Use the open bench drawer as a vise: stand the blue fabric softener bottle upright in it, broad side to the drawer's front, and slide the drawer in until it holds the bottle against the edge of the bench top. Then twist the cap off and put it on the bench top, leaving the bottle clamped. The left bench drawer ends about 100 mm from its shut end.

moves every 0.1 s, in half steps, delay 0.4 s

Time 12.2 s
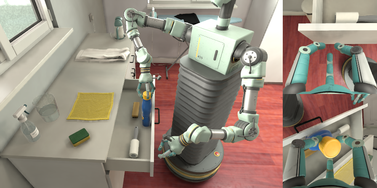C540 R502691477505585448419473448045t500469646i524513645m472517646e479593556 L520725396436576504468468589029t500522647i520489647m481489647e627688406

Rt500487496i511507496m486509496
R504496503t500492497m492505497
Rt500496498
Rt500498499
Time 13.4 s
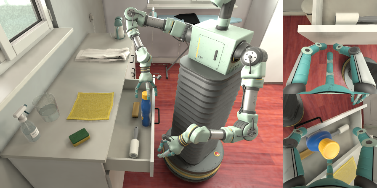C540 R502689477505585448419473448126t500429647i562536647m438535647e480591556 L518725397436576504468468589019t500518647i515491647m485491647e625688406

R447482501522512502500t500508500i491495500m510494500e533434431 L457498502t500497501i495503500m505503500e455482492
R447498501520512502500t500508500i492495500m504498500e514474454 L457498500t500497501i496503500m504503500e455482490
R443504502522512500500t500508500i496498500m504498500e496508479 L451496503t500497499i495503497m506503497
R432506506529512499500t500508500i497498500e483530495 L436496507t500481488i475515480m526515480e435480503
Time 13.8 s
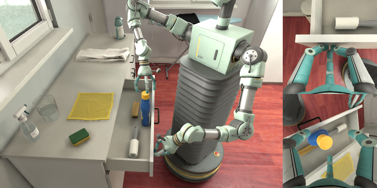C540 R499678479505587451419475447105t500436647i552530647m450529647e486574554 L512725398436577504468468589005t500510646i509494647m491495647e619686406

R421504508535514498500t500499500i496497499m504497499e474546495 L421494508500500500500t500469475i462523459m539523458e418470504
R413504507537516496500t500513498i478487495m521488495e472554487 L409494508t500464469i458526447m543526446e406460503
R411506507537518496500t500502500i498499500m502499500e473554471 L405494507e401454509
R414506505537518498500t500503500i505503501m495503501e476552461 L407496508i459526449
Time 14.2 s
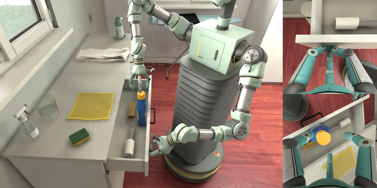C540 R489676479501592462415481450085t500446647i542525647m457525647e490566545 L505726398436577505468468589000t500507647i506495648m493496648e612684404

R424504505533514500500e479548456 L413496507
R442502504526512501500e485540461 L428496507
R463500504516524501500e491528472 L442494506
R483498503508560501500e495518483 L459494505
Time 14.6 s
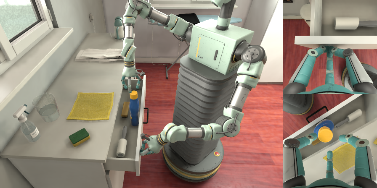C540 R474677481500598482411492456060t500455646i530517645m470517645e486574544 L491726399436577505468468589000t500504645i504495646m495496647e598678405

R496496501504596503500e498510489 L469494505
R504496501502620502500 L477494504
R504496499500626502500e497506491 L479494504
R504498501500628500500 L479494504t500467471
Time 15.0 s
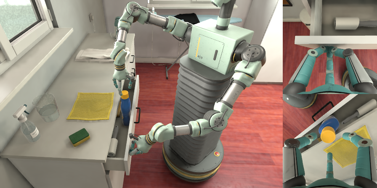C540 R463679482500600499407500463077t500453646i540523647m460523647e483580538 L477726400436577505468468589000t500504645i504495646m495496647e584672410

R502498500498628502500e497508495 L481494503
R502500502500628500500 L485494503
R500500500500628502500e499506496
R498500500500628500500 L487494502
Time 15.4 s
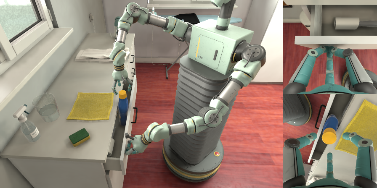C540 R462678482500600501403499525077t500453646i540523647m460523647e483581537 L472726400436577505468468589000t500503645i504495646m494496647e578669412

R498500498500628502500e498506498
R498498500500628502500
R500498500500628502500e498504500
R500498502500628500500
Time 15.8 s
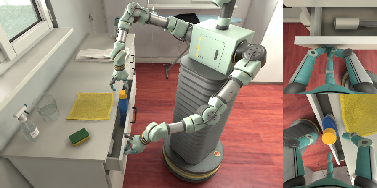C540 R462678482500600501448499585077t500453646i540523647m460523647e483581537 L472726400437577505467468589000t500503644i503495646m494496647e576668414

R500498500498628500500e498506500
R500500502500628500500
R500500500500628502500e498504498
R500498500500628502500
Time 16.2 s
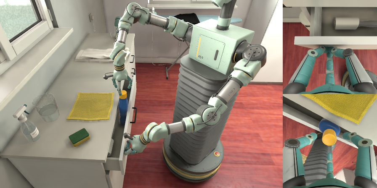C540 R462678482499600501522499598077t500453646i540523647m460523647e483581537 L471726400437577505467468589000t500503644i503494646m494496647e576668414

R500498500500628502500e498504500 L487494502
R500500502500628500500
R500500502500628500500e498508500
R500498500500628500500 Li460527449
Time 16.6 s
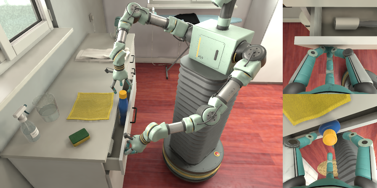C540 R462678482500600501583500555077t500453646i540523647m460523647e483581537 L471726400437577505467468589000t500503644i503494646m494496647e576668414

R500498500500628502500e498504500
R500498500500628502500
R500500500500628502500e498504500
R500500502498628500500
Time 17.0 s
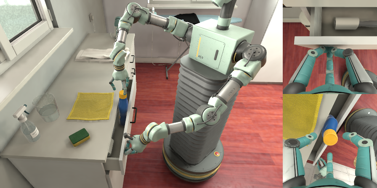C540 R462678482500600501598500482077t500453646i540523647m460523647e483581537 L471726400437577505467468589000t500503644i503494646m494496647e576668414

R500500502498612500500e498506500
R500498502500574500500
R500498500500534500500
hold
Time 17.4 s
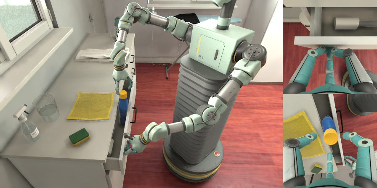C540 R462678482499600501558501419077t500453646i540523647m460523647e483581537 L471726400437577505467468589000t500503644i503494646m494496647e576667414

hold
hold
hold
hold
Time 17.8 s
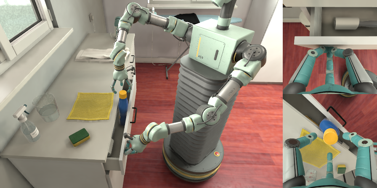C540 R462678482500600501511501401077t500453646i540523647m460523647e483581537 L471726400437577505467468589000t500503644i503494646m494496647e576668414

R496500501
R495502503
hold
hold
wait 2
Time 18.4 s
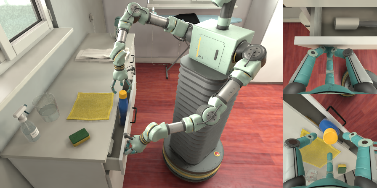C540 R462678482500600500511500401077t500453646i540523647m460523647e483581537 L471726400437577505467468589000t500503644i503494646m494496647e576668414

R498504500 L487492502
R498514500e498520498 Le490506500
R500526500e498534498 Le493516493
R500536502e500542498 Le496528489
R500536502e500542498 Le496526489
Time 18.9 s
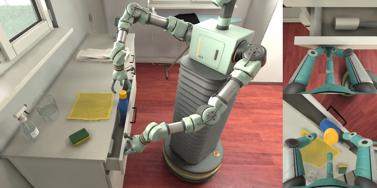C540 R462679482500600500511500401077t500453646i540523647m460523647e483581537 L471726400437577505467468589000t500503644i503494646m494496647e576668414

R500530500e501536496 L487494502e493520493
R500522500e498528498 Le491512496
hold
hold
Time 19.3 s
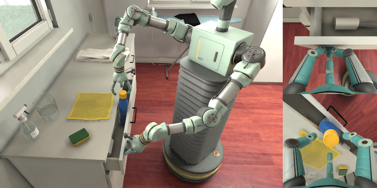C540 R462683482500600500511500401077t500453646i540523647m460523647e482586537 L471726400437577505467468589000t500503644i503494646m494496647e577671412

hold
hold
hold
R502510500502500502500t500504499i496498498m504498498
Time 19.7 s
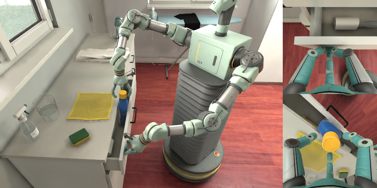C540 R462687482500600500511500401077t500453646i540523647m460523647e483590537 L471726400437577505467468589000t500503644i503494646m494496647e578675410

R506520501501500506500t500505498i496497497m504498497
R508526499501500508500t500505497i496498496m504498497e495514493
R508524499501500508500t500505494i495497494m505497494e494516497
R504516499499500506500t500505494i496498494m504497494
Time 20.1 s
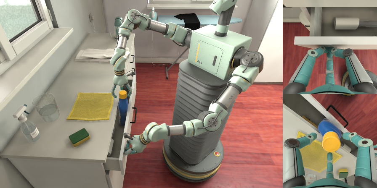C540 R461687482500600500511500401077t500453646i540523647m460523647e482590537 L471726400437577505467468589000t500503644i503494646m494496647e578675410

Rt500505494i496498494m504498494
Rt500504495i496498494m504498494
Rt500502497i496498494m504498494
Rt500501498i496498496m504498496
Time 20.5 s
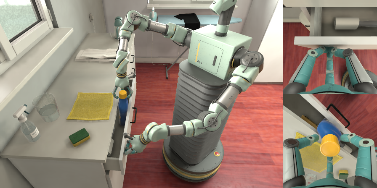C540 R462691482495600501510501401062t500461641i533519641m467519641e482592537 L471726400437578505467468589000t500503644i503494646m494496647e578675410

R500498502t500502498i496497498m504498498
Rt500503497i496497500m500500499
Rt500504498i498499500m499500500
Rt500504499i501500500
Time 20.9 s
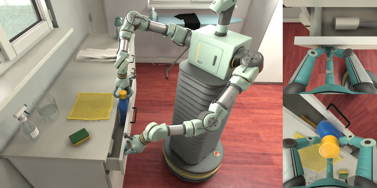C540 R463692482494600500511501401050t500465636i528516633m472516633e482592537 L471726400437577505467468589000t500503644i503494646m494496647e578675410

Ri493496497m507496497
Rt500514495i480488487m521488488
Rt500523487i470482475m530483476
Rt500525484i468482471m532482473
Rt500525485i469482472m531483474
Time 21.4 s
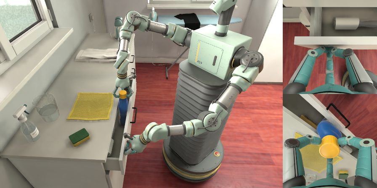C540 R463692482494600500511501401047t500469633i526515633m472516633e482592537 L471726400437577505467468589000t500503644i503494646m494496647e578675410

hold
hold
Rt500524485
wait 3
R500496500500482500500
R500496500502466500500
R500496502502452500500
R500496502502452500500i470480473m534486474
R500496502502454500500
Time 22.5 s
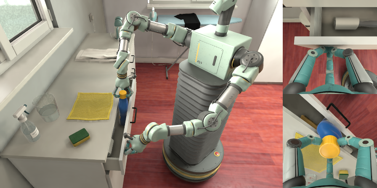C540 R463692482494600501510501401043t500471633i525514632m474515632e482592537 L471726400437577505467468589000t500503644i503494646m494496647e578675410

R498494500502458500500i475476474m538490473
R498494500502458500500
R498494500502460500500i478473474m540492471
R498494500502458500500
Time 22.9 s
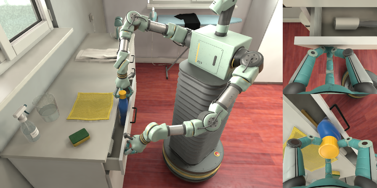C540 R463692482494600500531502405043t500471633i520518632m469510632e482592537 L471726400437577505467468589000t500503644i503494646m494496647e578675410

R498494500502458500500t500525484i479471474m541494471
R500494500502456500500
R500496500502454500500i479470473m541495471
R500496500502450500500e497506504
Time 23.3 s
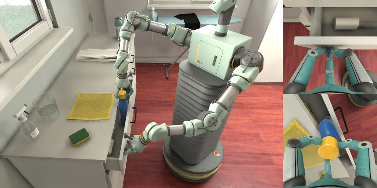C540 R463692482495600501550504414044t500470633i517521632m468508633e482592536 L471726400437577505467468589000t500503644i503494646m494496647e578675410

R504496501502450500500i471476471m534490473
R506498503502464500500t500525483i467479471m528487476
hold
hold
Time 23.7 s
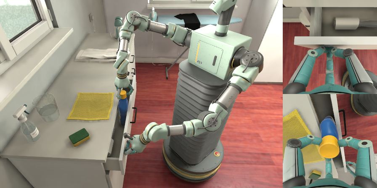C540 R462692482495600501569504428042t500470634i525515633m475514632e482592536 L471726400437578505467468589000t500503644i503494646m494496647e578675410

Ri466481471m527486477
hold
R504498503500496498500t500524484i467482473m526487479
R504498503500474498500t500520487i470484478m522489484
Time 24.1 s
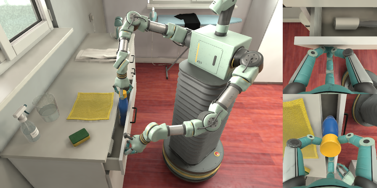C540 R462692481494600501584506445043t500470634i530512633m480517632e482592537 L471726400437577505467468589000t500502644i503494646m494496647e578675410

R504498503502444498500t500516491i475486484m517492489
R504498503504410499500t500514493i478488487m514494492
R504496503508384499500t500509495i483490491m509498495
R502496502509370497500t500507496i487492493m506500497e498508502
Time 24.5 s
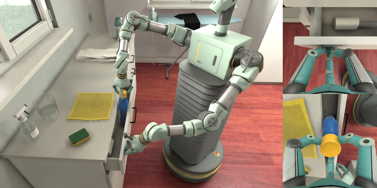C540 R462692481494600501584506446043t500470634i529513633m479516632e482592537 L471726400437577505467468589000t500502644i503494646m494496647e578675410

R502496502509364497500t500506497i488493494m505499498
R500498502509364497500t500507496i487492493m507498496
R500496502508362499500t500508496i484490491m509497495
R500496500508362499500m510496495
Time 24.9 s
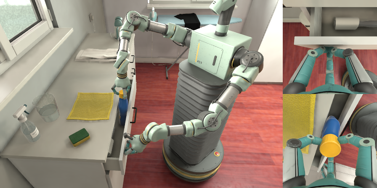C540 R463692482494600500599506488043t500470634i529513633m478516632e482592537 L471726400437577505467468589000t500502644i503494646m494496647e578675410

R500496500506362499500e498506502
R500496500506364499500i485491491
R500496502506364499500
R500496502508364499500
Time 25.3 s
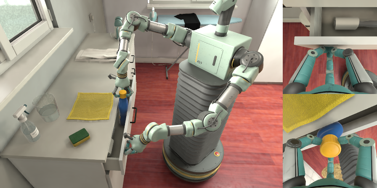C540 R463692482494600501577504564044t500470633i528514634m477516632e482593537 L471726400437577505467468589000t500502644i503494646m494496647e578675410

R500496500508362499500e498504498
R500496500508362499500
R500496500508362499500
R500496500508362499500e499504496
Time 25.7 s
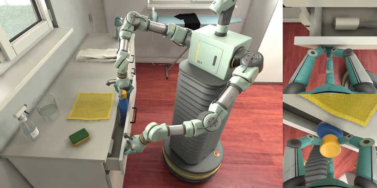C540 R463692482494600500506500600043t500470633i528514633m476516632e482593538 L471726400437577505467468589000t500502644i503494646m494496647e578675410

R500496498510364500500
R502496498508364499500
R502496498508364499500e499504496
R502496498509362497500
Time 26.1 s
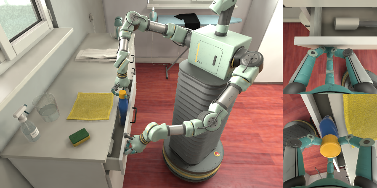C540 R463691482494600500431496572043t500470633i527514633m476516632e481593538 L471726400437578505467468589000t500502644i503494646m494496647e578675410

R502496500510366500500i485491492m510496496
R502496500508382499500
R504496501506406499500e500502498
R504486501504442499500
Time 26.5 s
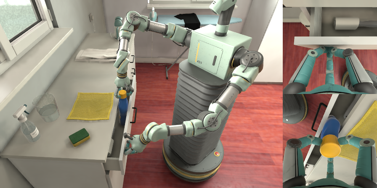C540 R462691482494600500400494499044t500471633i527515633m476516633e481593538 L471726400437578505467468589000t500502644i503494646m494496647e578675410

R504472501
R504458501
R504452501
R506452501
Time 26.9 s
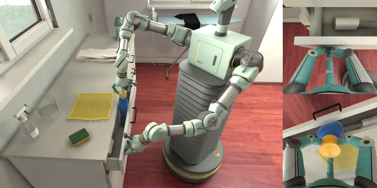C540 R463691482494600500426496433044t500470633i527515633m475516633e482593538 L471726400437577505467468589000t500502644i503494646m494496647e578675410

R504458501
R502472500
hold
hold
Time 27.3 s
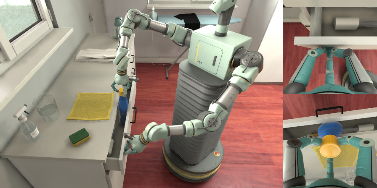C540 R463685482494600500435496424044t500470633i526515633m475516633e483589539 L471726400437577505467468589000t500502644i503494646m494496647e578675410

hold
hold
hold
R500500502
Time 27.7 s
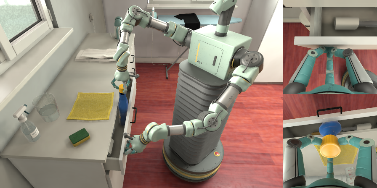C540 R463680482494600501435496424044t500470633i527515633m475516633e484586540 L471726400437577505467468589000t500502644i503494646m494496647e578675410

R500502502
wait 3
R491498515500504500500 L500494500t500469473i461527450m543525448
R482498533500510500500 L513492498t500480484i470521468m533519466
R465500561498518500500e495512552 L533490498t500505498i497506492m506504491e538508468
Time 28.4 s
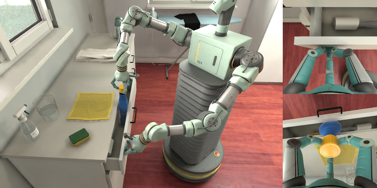C540 R463680482494600501435497424044t500470633i527515633m475516633e484586540 L471726400437577505467468589000t500502644i503494646m494496647e578675410

R457498584498524500500e494516568 L555486498t500523502i519493500m484491499
R449498601498530500500 L578482498t500523503i521490502m481488501
R446496608498532500500 L586476497i518490503
R444498610498534498500 L588474495
R440498609498534498500t500507498i485492492m510496495 L586476495
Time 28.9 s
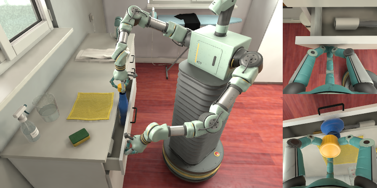C540 R460680486494600501431497428044t500470633i527515633m475516633e484586544 L472725400436577505468468589000t500506644i504496645m494497646e580676408

R440500609500534498500 L574478495t500501500
R440504607500534500500 L558484494
R446514600500536500500e502534547 L535488498
R454530585498540500500 L518494499
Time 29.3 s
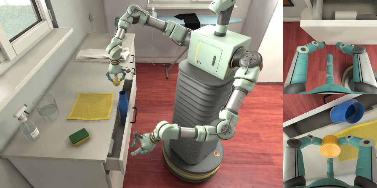C540 R450681504495600500419496442044t500470633i527515633m475516633e484589559 L486722399436577504468468589039t500528647i524487646m476486647e594679399

R469552561498542498500
R481570537498544498500
R493582515498542498500
R501586504498540500500
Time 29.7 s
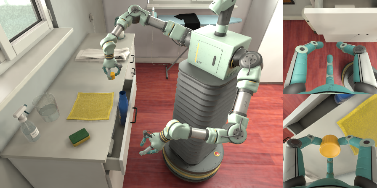C540 R439682523497600500408497460043t500470633i526515633m475515633e485593570 L496719398436577504468468589042t500529647i525486646m475485647e605679394

R504576501498532500500e483534469
R504562501500524500500e486524465
R502542500500514500500e490508464
R504526499e490504466
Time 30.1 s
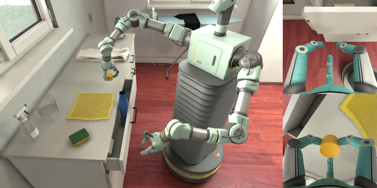C540 R435693531499600500401499485043t500470633i526515633m475515633e483601572 L497719399436577505468468589042t500529647i525486646m475485647e605679394

R504512499e494500477
Re497500485
hold
hold
